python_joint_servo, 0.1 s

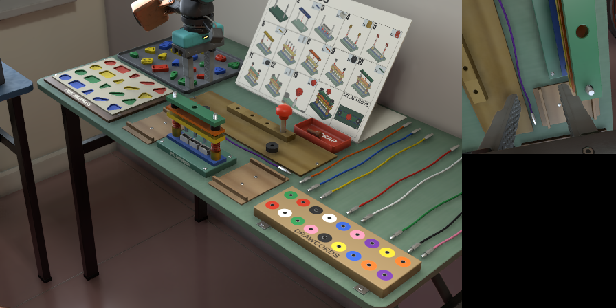R joints -8 9 98 0 72 -84, 733 96 143, 0 -1 -100, -100 -4 0, 45. Base. Camera -113 -1031 811, 55 65 -52, 77 -64 1
arm.servo_j([-0.144, 0.162, 1.717, -0.007, 1.264, -1.466])
arm.gripper.move(0.045)
base.move(0.000, 0.000, 0.000)

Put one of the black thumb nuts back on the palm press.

arm.servo_j([-0.198, 0.250, 1.619, -0.005, 1.271, -1.414])
